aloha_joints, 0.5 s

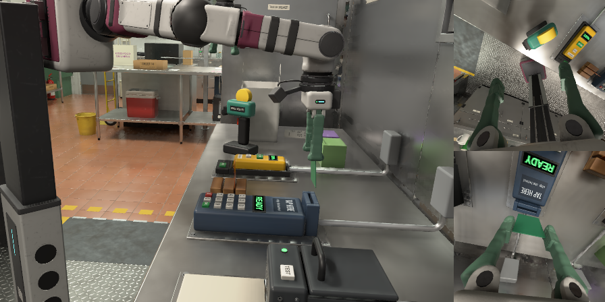R joints -8 87 53 -88 80 3, 287 -632 182, 3 -2 -100, 69 73 1, 53. L joints 97 -3 26 -160 115 -150, 523 -63 354, 0 0 -100, 0 -100 0, 100. Torso joints 904. Camera -361 -1099 397, 63 72 -28, 76 -65 3
[1.693, -0.058, 0.450, -2.784, 2.002, -2.611, 1.00, -0.131, 1.513, 0.919, -1.532, 1.402, 0.060, 0.53, 0.904]

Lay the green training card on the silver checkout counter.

[1.694, -0.060, 0.451, -2.785, 2.002, -2.610, 1.00, -0.402, 1.446, 1.376, -1.426, 0.719, -0.156, 0.51, 0.904]
